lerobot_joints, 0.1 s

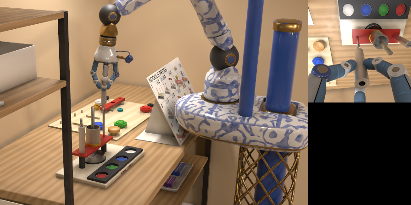R joints -39 21 1 99 -1 54 -15, 426 305 270, 7 6 -100, 55 83 9, 14, tips 0 -14 146, 14 7 146, -13 8 145. Torso joints 593. Base. Camera -262 1713 725, 32 -90 -31, -94 -34 3
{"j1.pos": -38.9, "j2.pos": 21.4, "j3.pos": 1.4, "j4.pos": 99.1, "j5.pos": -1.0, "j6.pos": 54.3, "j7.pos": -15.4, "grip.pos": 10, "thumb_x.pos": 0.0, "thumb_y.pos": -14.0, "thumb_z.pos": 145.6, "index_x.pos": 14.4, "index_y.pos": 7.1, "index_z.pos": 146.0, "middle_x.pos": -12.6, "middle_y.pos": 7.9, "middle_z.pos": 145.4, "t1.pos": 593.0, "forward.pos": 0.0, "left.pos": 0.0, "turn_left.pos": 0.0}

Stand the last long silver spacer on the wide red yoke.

{"j1.pos": -38.6, "j2.pos": 21.7, "j3.pos": 1.5, "j4.pos": 99.5, "j5.pos": -0.7, "j6.pos": 53.6, "j7.pos": -15.7, "grip.pos": 0, "thumb_x.pos": 0.0, "thumb_y.pos": 0.9, "thumb_z.pos": 137.6, "index_x.pos": -5.1, "index_y.pos": -5.2, "index_z.pos": 133.0, "middle_x.pos": 4.4, "middle_y.pos": 0.0, "middle_z.pos": 136.1, "t1.pos": 593.0, "forward.pos": -0.1, "left.pos": 0.1, "turn_left.pos": 0.0}
